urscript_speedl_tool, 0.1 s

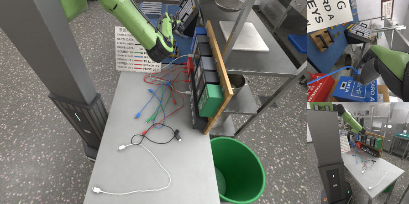R 204 540 954, 71 71 1, 6 -6 100, 2, tips 13 35 124, 16 59 125, 7 45 63, -10 43 55. Base. Camera 1628, 2 79 61, 100 -2 0

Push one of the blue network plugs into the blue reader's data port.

speedl(in_tool([0.053, -0.010, 0.056, 0.00, 0.00, 0.00]), a=5)
rq_move(255)
set_thumb([0.000, 0.000, 0.000])
set_index([0.000, 0.000, 0.000])
set_middle([0.000, 0.000, 0.000])
set_ring([0.000, 0.000, 0.000])
set_base([0.000, 0.000, 0.00])
